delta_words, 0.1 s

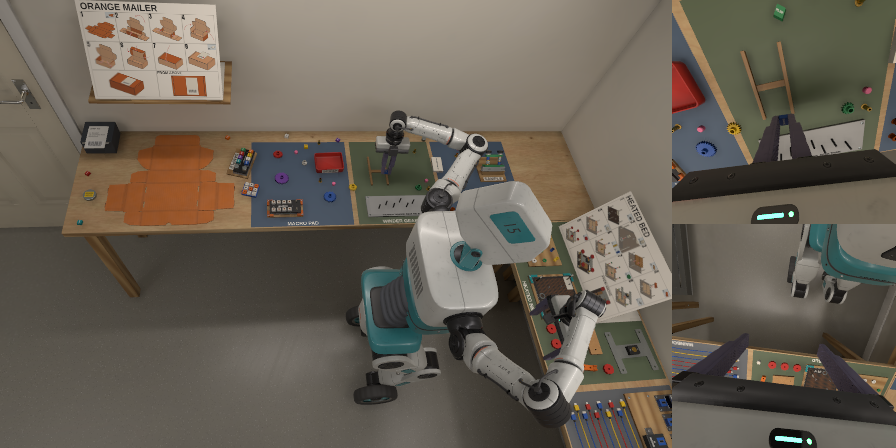R 766 1329 432, 0 100 0, -8 0 100, 128. L 359 1515 1169, 1 99 -14, 100 -1 2, 17. Base. Camera 2394, 8 86 51, 100 -10 0

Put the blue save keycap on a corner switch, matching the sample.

R right 0 L left 44 near 30 ccw 22 close 16
